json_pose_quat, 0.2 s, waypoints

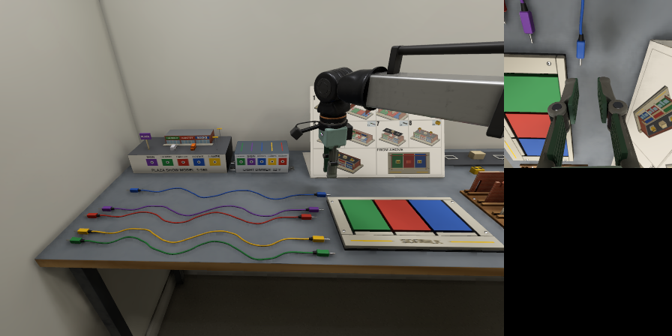R 481 -637 84, -8 0 -100, 7 -100 0, 21. Base. Camera 660 -56 421, 6 -87 -49, -100 -5 -3
{"arm": {"position": [0.481, -0.637, 0.084], "rotation": [0.000, -0.999, -0.033, 0.040], "gripper": 0.021}, "base": [0.000, 0.000, 0.000]}

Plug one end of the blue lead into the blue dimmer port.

{"arm": {"position": [0.500, -0.630, 0.062], "rotation": [0.002, -0.999, 0.015, 0.040]}}
